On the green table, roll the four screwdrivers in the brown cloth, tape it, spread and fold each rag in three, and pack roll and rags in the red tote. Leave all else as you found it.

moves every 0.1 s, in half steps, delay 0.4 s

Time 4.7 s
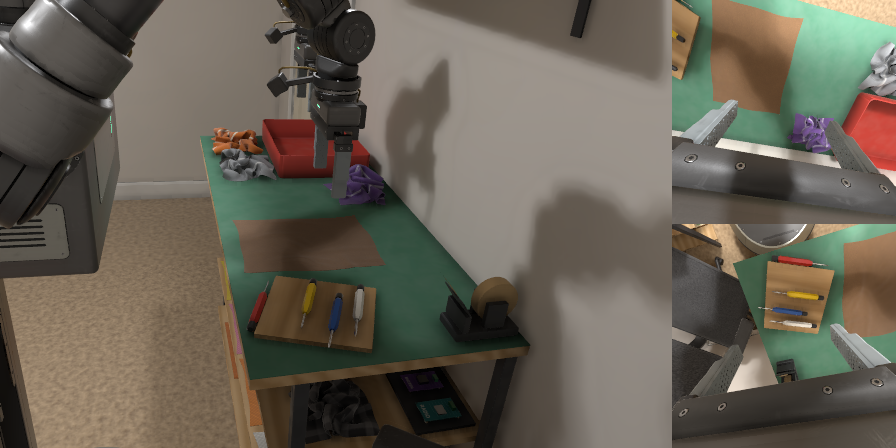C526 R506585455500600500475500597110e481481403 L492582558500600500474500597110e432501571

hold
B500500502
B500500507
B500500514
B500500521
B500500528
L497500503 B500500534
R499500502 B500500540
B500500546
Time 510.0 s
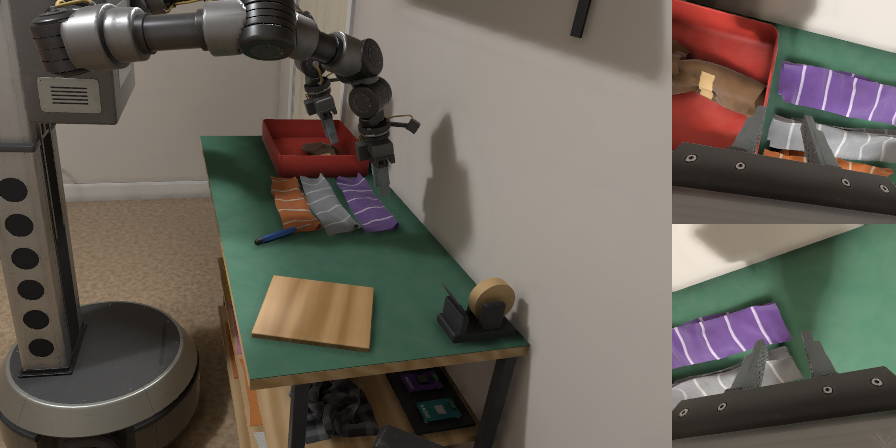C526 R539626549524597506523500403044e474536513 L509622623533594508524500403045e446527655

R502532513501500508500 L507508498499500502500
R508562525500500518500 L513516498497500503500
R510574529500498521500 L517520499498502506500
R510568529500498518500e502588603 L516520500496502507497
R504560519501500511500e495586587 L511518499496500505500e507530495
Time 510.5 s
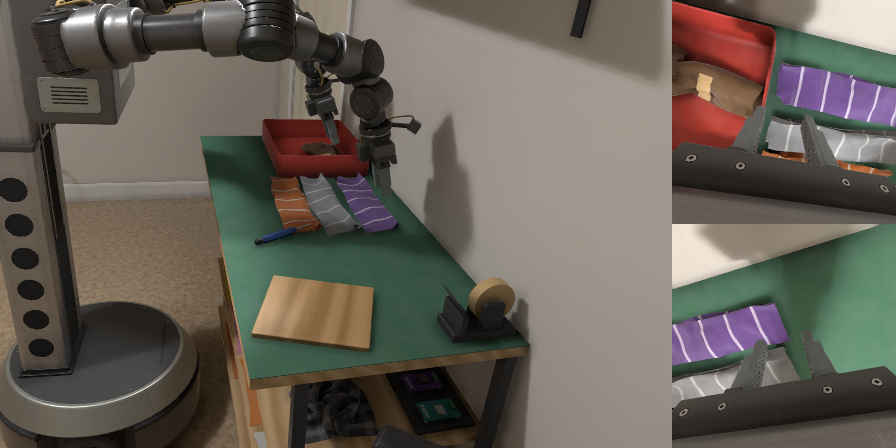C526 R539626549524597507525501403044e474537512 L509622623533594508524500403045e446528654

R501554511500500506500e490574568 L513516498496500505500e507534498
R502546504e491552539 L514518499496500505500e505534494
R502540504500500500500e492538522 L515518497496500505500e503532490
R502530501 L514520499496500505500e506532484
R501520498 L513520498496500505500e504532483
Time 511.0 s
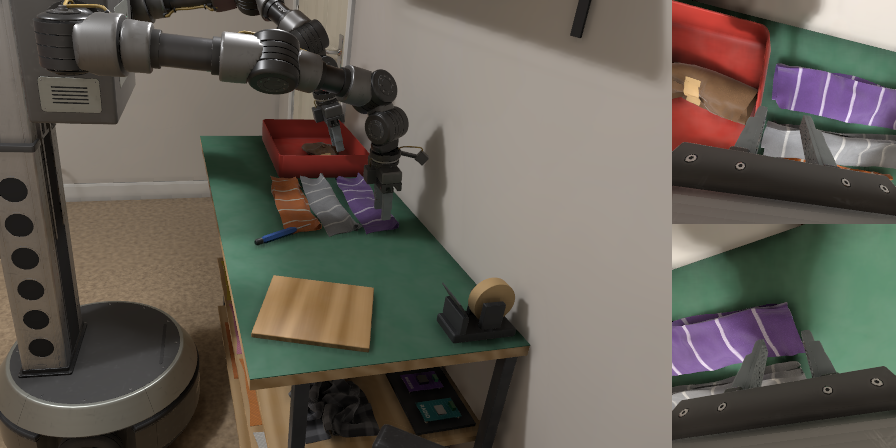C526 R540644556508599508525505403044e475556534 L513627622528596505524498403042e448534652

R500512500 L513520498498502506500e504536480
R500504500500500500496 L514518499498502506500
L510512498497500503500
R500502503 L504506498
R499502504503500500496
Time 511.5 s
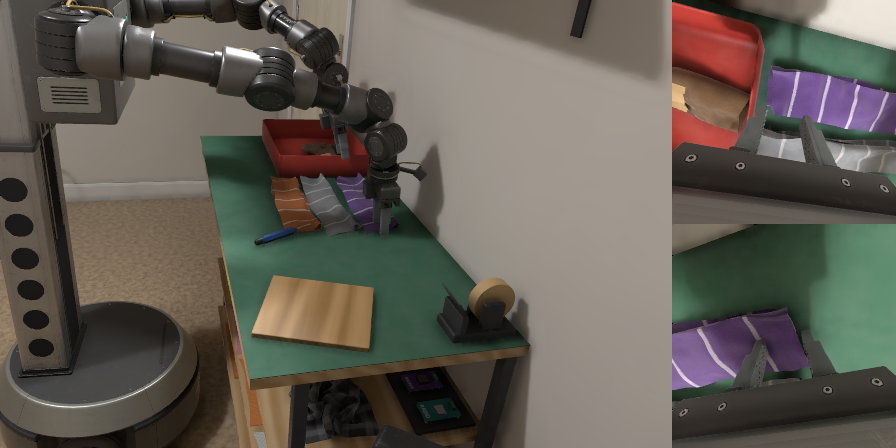C526 R541652556507599508525506403044e473566541 L517632622524597502524496403042e449542649

R498502506
R498502506504500501496
R496502507
R499502507504500501496
R498502509504500501500
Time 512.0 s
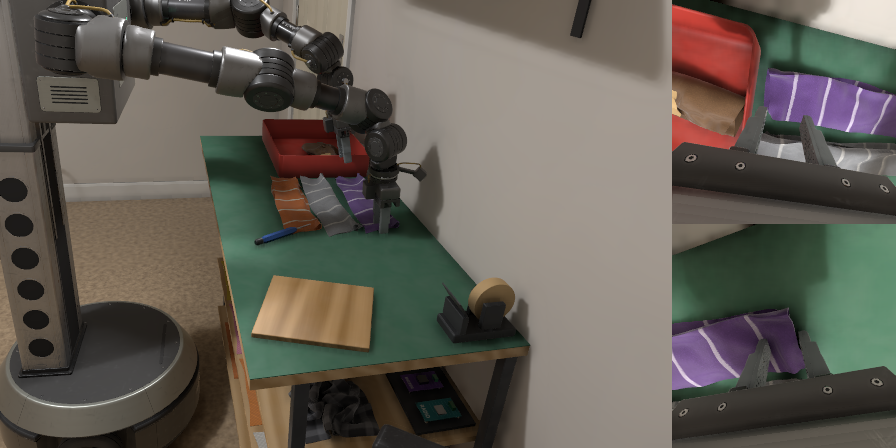C526 R541652556507599508525506403037e473567541 L519634621522598500524495403042e450547646

R498502509506500502496
R498502509506498502500
R499502507507498501496
R498502509507500501500
R499502507507500501496
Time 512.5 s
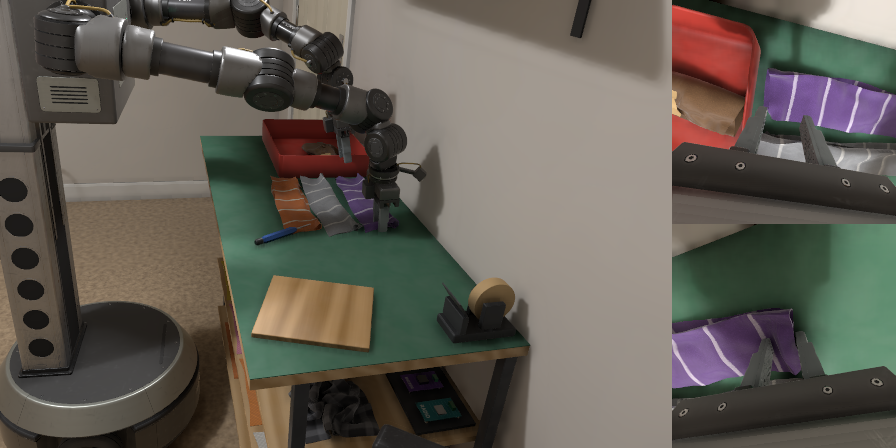C526 R540652558506599511525509404026e473567540 L519634621522598500523495403042e450547646

R499502507506498502500
R499502507506498502496
R499502507506500502500
R498502506507500501496
R498504506
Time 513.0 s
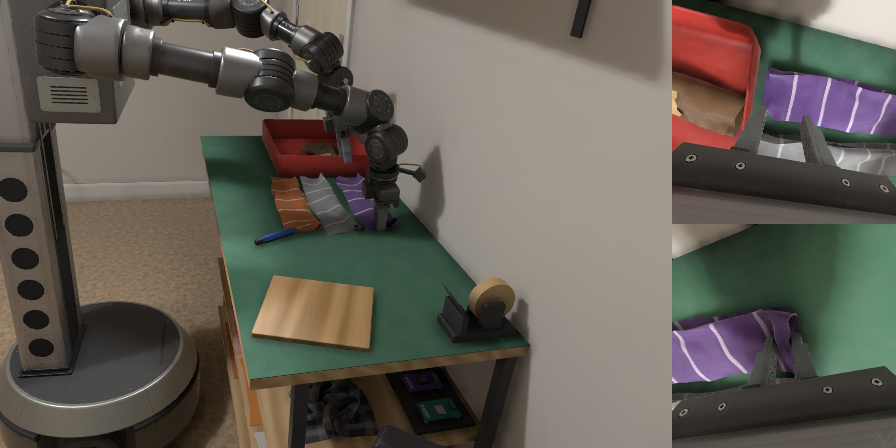C526 R540652559505599516525514404019e474566538 L519634621522598500524495403042e450547646

R499504504503500500497
hold
R499504502502500501497
hold
R500504500
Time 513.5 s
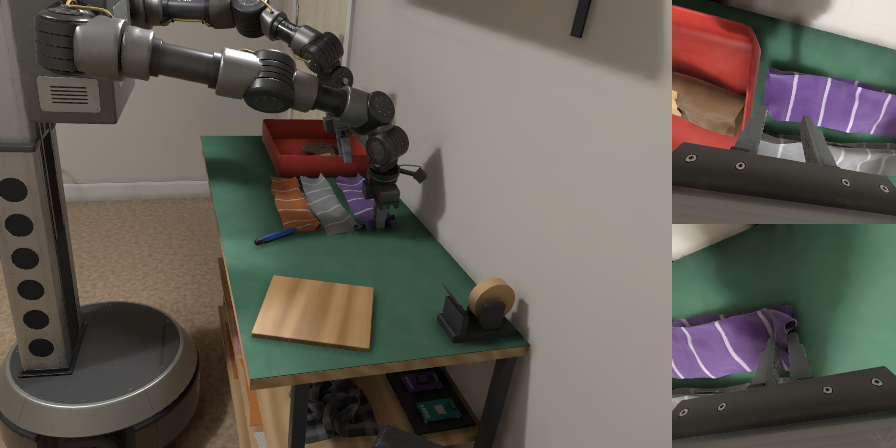C526 R540652560504598520526519405010e474567537 L519634621522598500524495403042e450547646

hold
hold
hold
hold
R500502497 L506514500499500502500
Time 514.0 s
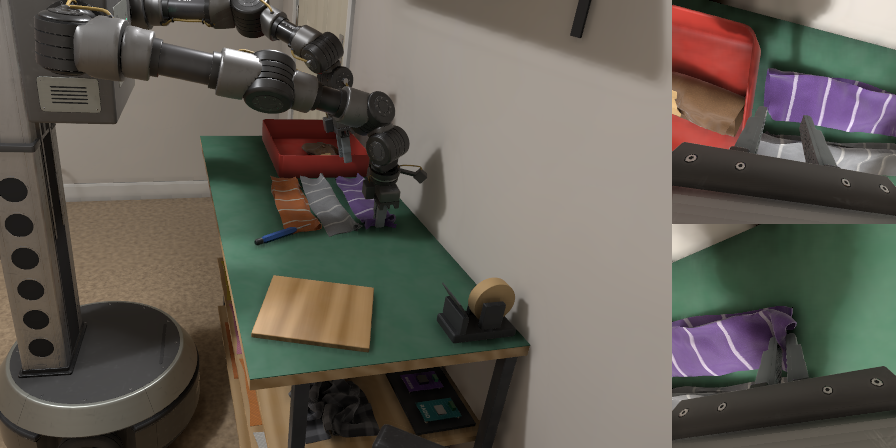C526 R540652560503598521526520405008e474567537 L519634621522598500524495403042e450547646

R501498493 L508526499
R503498487 L510534498499500504500
R504498483 L511532499
R506498481500500500497 L510532498499500502500
R504498483 L510530498499500502500
R501500490 L507518498
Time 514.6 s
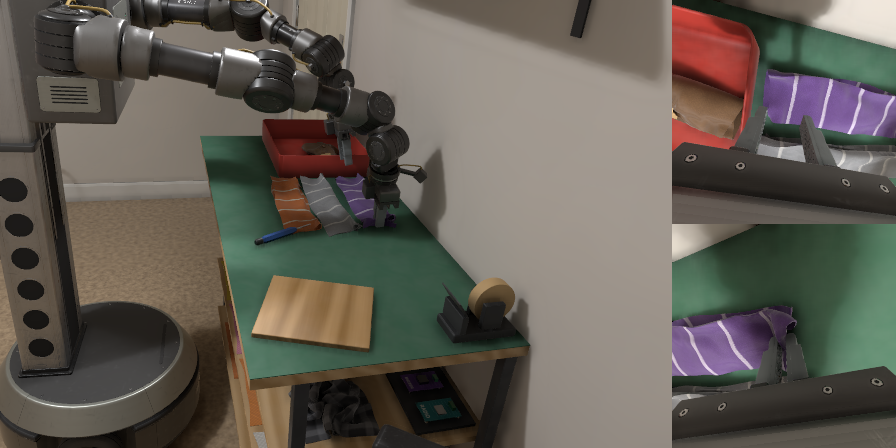C526 R540652560503598521526520405007e474567537 L520637621521598500523495403042e450550644

R501500496498500499506
L500500500
hold
hold
hold
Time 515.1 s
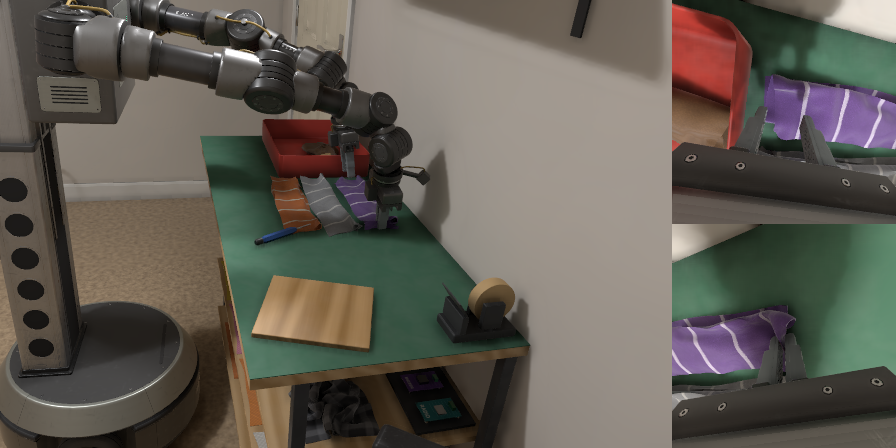C526 R541651556503598522526520406006e474566535 L522644621518598499524494403042e448560635

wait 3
R500500497
hold
hold
R500500500
L500502500500500500503
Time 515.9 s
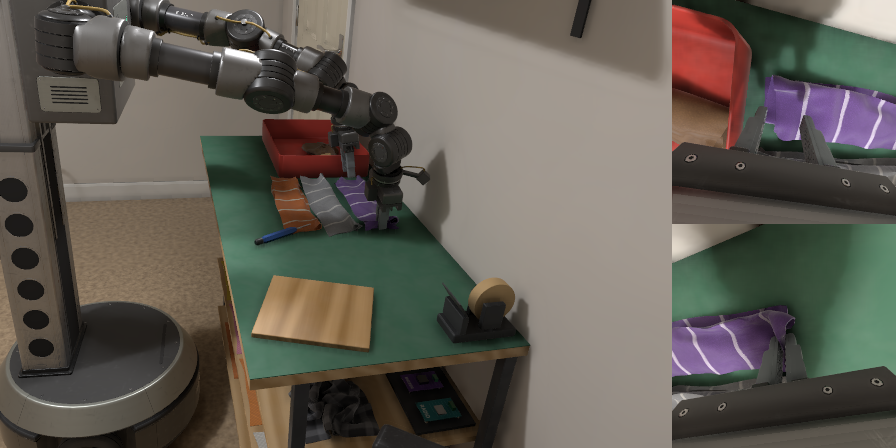C526 R541651556504598521526519405006e474566535 L522644621519598499524494403042e448560635

L502516504501500498500
L502532507
L502534507501500498500
L503526503
L502518501
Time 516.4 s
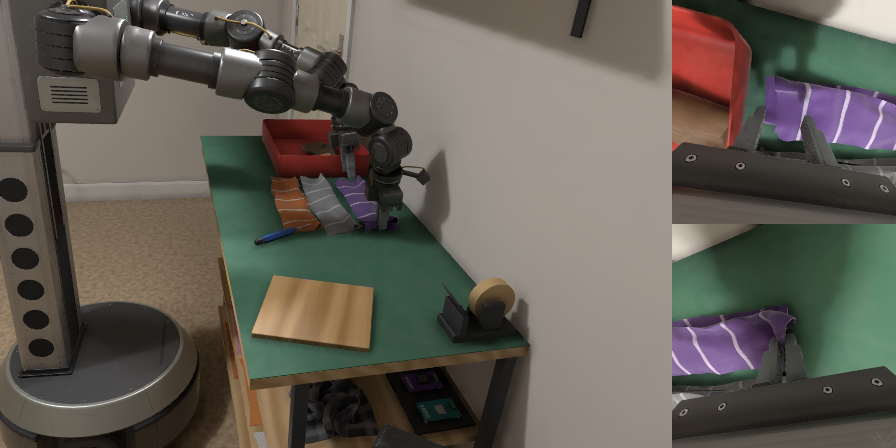C526 R541651556504598521526519405006e474566535 L522645621519598499524494403045e448561635

L500512500
L500506500
L500502500500500500496
L500502497
L501502496498500499500
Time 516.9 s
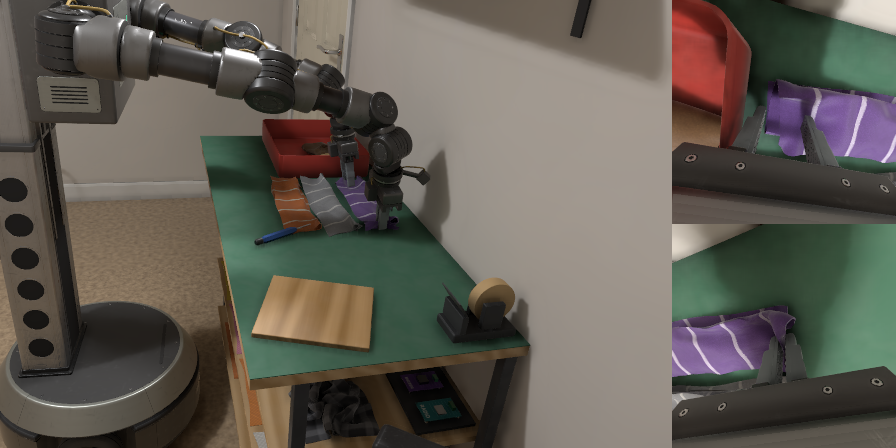C526 R541651556504598521526519405006e474566535 L523652622519598500524495403045e447567633

L501502496498500499496
L501502496
L502502494497502500496
L501502493496502499500
L502502494496500499496
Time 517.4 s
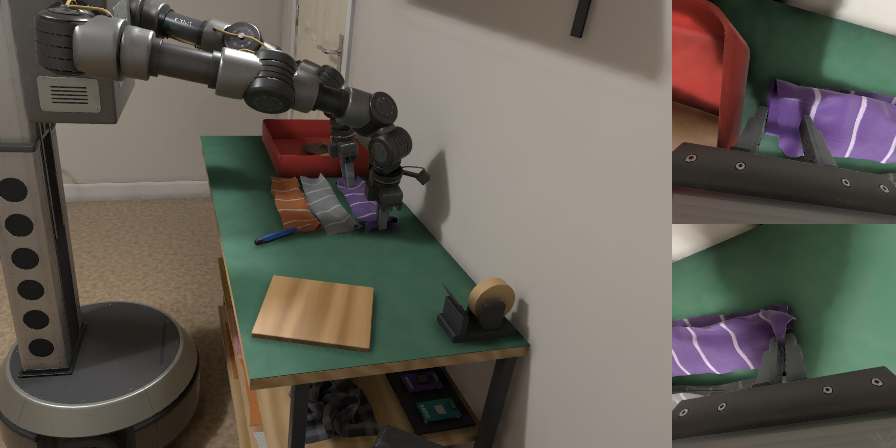C526 R541651556504598521526519405006e474566535 L523652621520598499524494403038e447568633

L502502494496500499500
L501502493496502499496
L502502491494502498500
L502502491494502498496
L502502494493502499500
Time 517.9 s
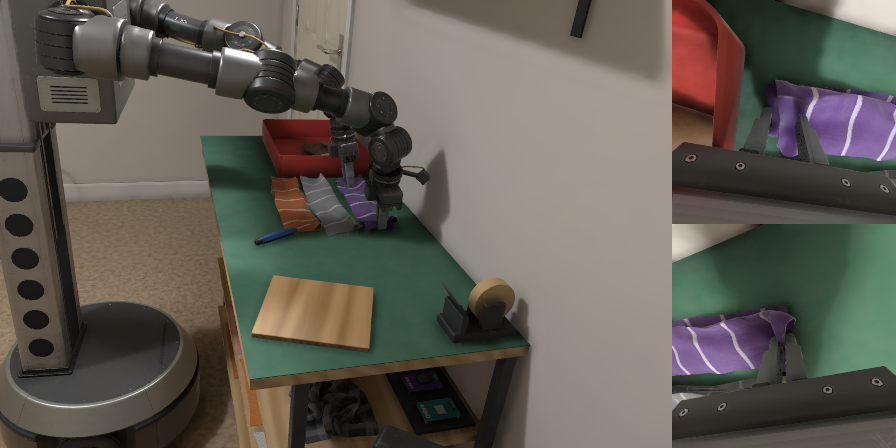C526 R541651556504598521526519405006e474566535 L523652620520598497523492403030e447567633

L501502496493500499496
L502502494493500499500
L502502494494502498496
L502502494494502498500
L502502494496502499496
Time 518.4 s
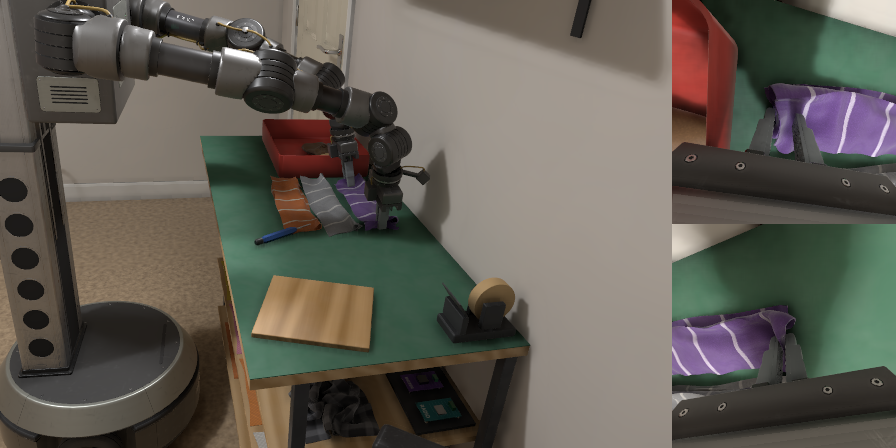C526 R541651556504598521526519405006e474566535 L523652619522597492522487403020e448566637

L502504494496502499500
L503502497496500499497
hold
L501502498500500500497
hold
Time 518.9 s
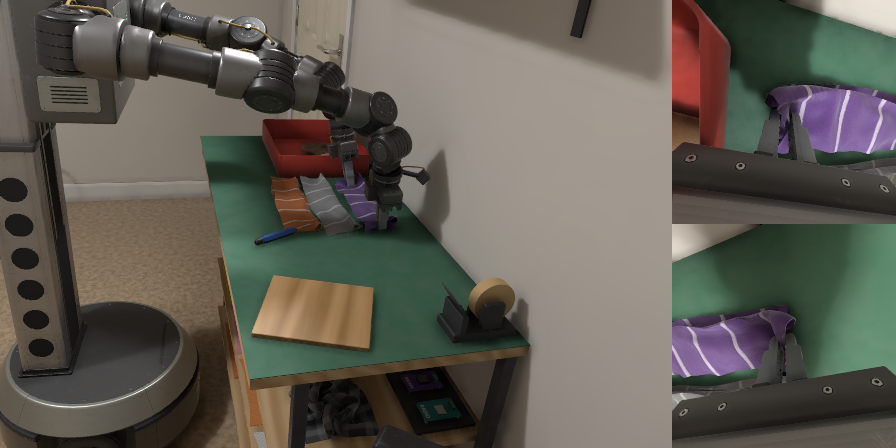C526 R541651556504598521526519405006e474566535 L524652618523597487520482404012e449565640

L500502497500500500497
hold
hold
L500502500500500500506
hold
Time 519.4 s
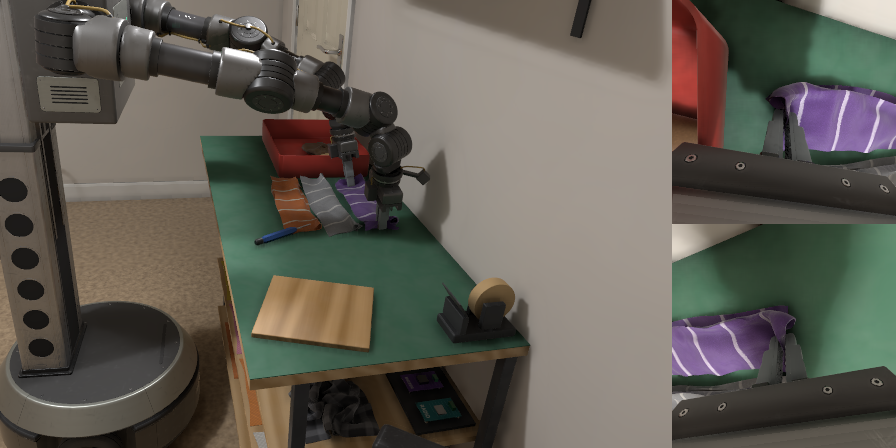C526 R541651556504598521526519405006e474566535 L524652617523596486520481404004e449565641

hold
hold
hold
R498492499500502497500 L497492500
R497482497498502496500 L497482500503500500500
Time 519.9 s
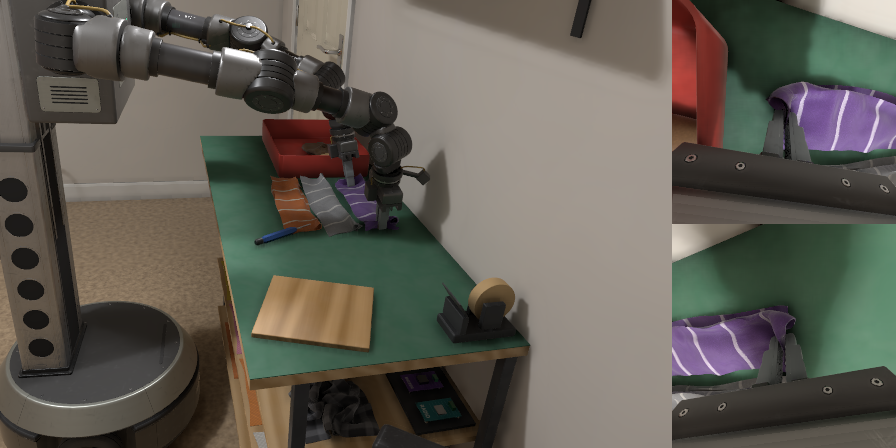C526 R541651556504598521526519405006e474566535 L524652617523596486520481404004e449565641

R495474496498500496500 L497474500504500498500
R493472496498500496500 L496470499504500498500
R493468499497500495500 L494468500503498500500
R493468499 L494466500504498501500
R491468498497500497500 L493466499504498501500
R491472498497502497500 L493468499504500501500
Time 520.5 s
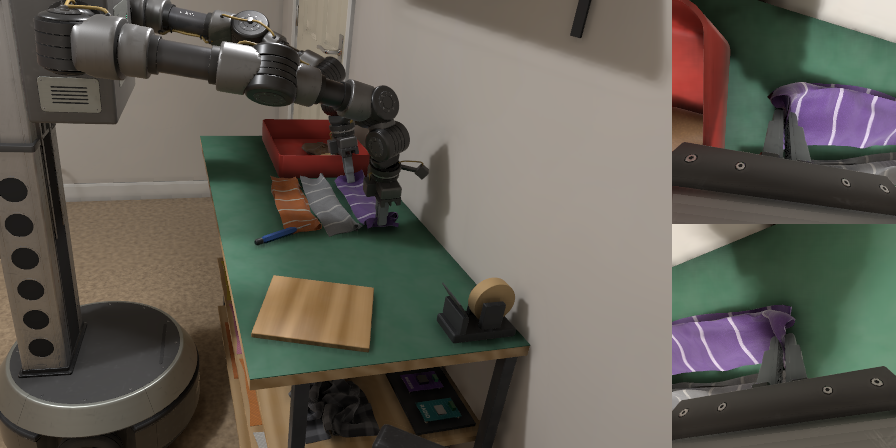C526 R540648555507598520526518405006e475562529 L523648617524596488520483404004e449562643

R496480499 L496480499
L497492500502500501500
hold
hold
hold
